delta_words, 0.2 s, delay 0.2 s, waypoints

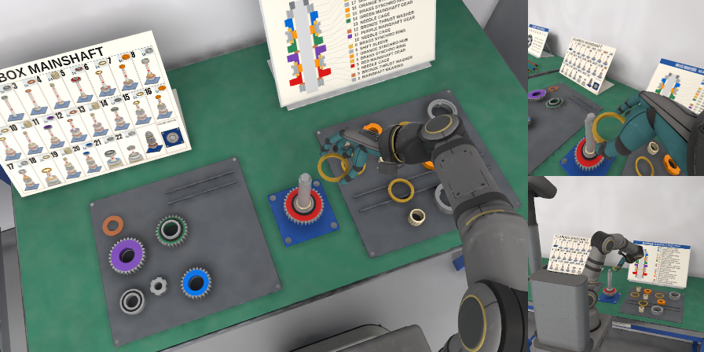R 91 766 370, -50 82 -29, -50 0 87, 36, tips 12 5 105, 13 70 105, 5 38 53. Base. Camera 983, -5 91 42, 100 5 0

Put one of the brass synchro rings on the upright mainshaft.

R left 51 down 4 near 8 ccw 3 close 15t501511499i501489499m500500500
